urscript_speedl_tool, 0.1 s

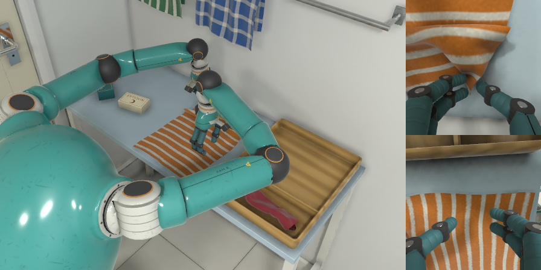R 22 902 929, 0 100 0, -65 0 -76, 46, tips 0 -32 146, 12 31 147, -12 31 147. L 16 933 1187, 12 99 11, -75 2 66, 12, tips 0 13 146, 12 -18 146, -12 -14 147. Base. Camera 966, 1 68 73, 100 -1 0

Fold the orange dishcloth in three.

speedl(in_tool([0.000, 0.000, 0.000, 0.00, 0.00, 0.00]), a=5) # right
rq_move(161) # right
set_thumb([0.000, 0.000, 0.000]) # right
set_index([0.000, 0.000, 0.000]) # right
set_middle([0.000, 0.000, 0.000]) # right
speedl(in_tool([-0.002, 0.000, -0.013, 0.00, 0.00, 0.00]), a=5) # left
rq_move(163) # left
set_thumb([0.000, 0.000, 0.000]) # left
set_index([0.000, 0.000, 0.000]) # left
set_middle([0.000, 0.000, 0.000]) # left
set_base([0.000, 0.000, 0.00])
